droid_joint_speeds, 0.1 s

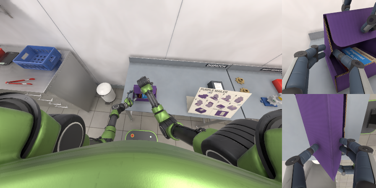R joints -31 11 90 -21 -66 -147, 545 15 167, 2 1 -100, -100 -2 -2, 54, tips 0 -36 145, 12 35 146, -12 34 146. L joints 3 -12 74 93 -57 -33, 522 111 116, 96 -27 -8, -28 -93 -24, 18, tips 0 18 145, 12 -17 146, -12 -16 146. Torso joints 777. Base. Camera 95 5 962, 44 3 -90, 7 -100 0

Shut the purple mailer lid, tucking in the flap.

[0.00, 0.00, 0.00, 0.00, 0.00, 0.00, 0.59, 0.000, 0.000, 0.000, 0.000, 0.000, 0.000, 0.000, 0.000, 0.000, 0.14, -0.26, 0.25, -0.06, -0.12, -0.01, 0.86, 0.000, 0.000, 0.000, 0.000, 0.000, 0.000, 0.000, 0.000, 0.000, 0.000, 0.000, 0.000, 0.00]
